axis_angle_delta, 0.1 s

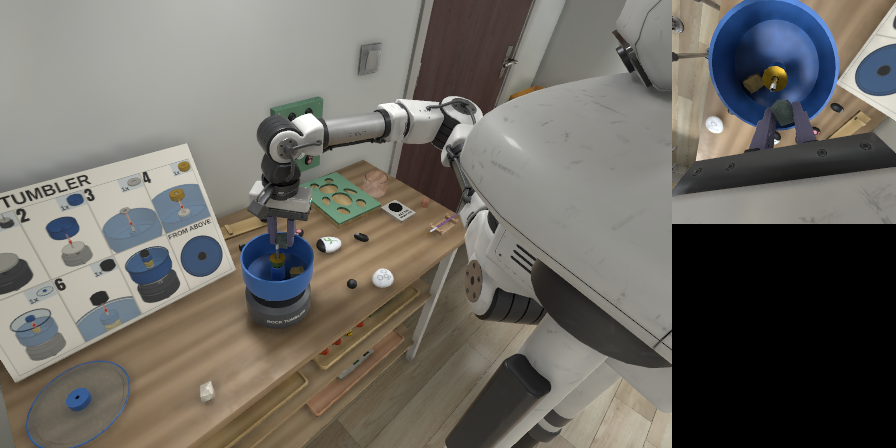R 594 214 162, 0 0 -100, 58 82 0, 24. Base. Camera 59 410 671, 66 -40 -63, -46 -89 8

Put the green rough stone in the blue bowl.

position: 0.0 0.0 -3.7; rotation: 0.79 -0.58 0.21 0.1; gripper: 0.0
